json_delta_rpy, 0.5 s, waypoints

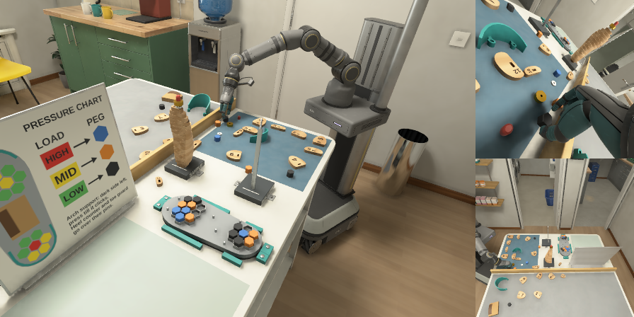R 626 -131 31, 0 0 -100, 86 51 0, 21, tips 13 17 104, 13 63 105, 5 36 62. Base. Camera 1256 784 596, -50 -64 -58, -82 57 7

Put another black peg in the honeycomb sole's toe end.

{"arm": {"position": {"x": -0.3, "y": -0.8, "z": -10.4}, "rotation": {"roll": 0.0, "pitch": 0.0, "yaw": -0.5}, "grip": 0.11, "thumb": {"thumb_x": 0.1, "thumb_y": 8.6, "thumb_z": 0.0}, "index": {"index_x": 0.1, "index_y": -10.4, "index_z": 0.1}, "middle": {"middle_x": 1.0, "middle_y": 0.0, "middle_z": 0.0}}, "base": {"forward": 0.0, "left": -0.1, "turn_left": 0.0}}
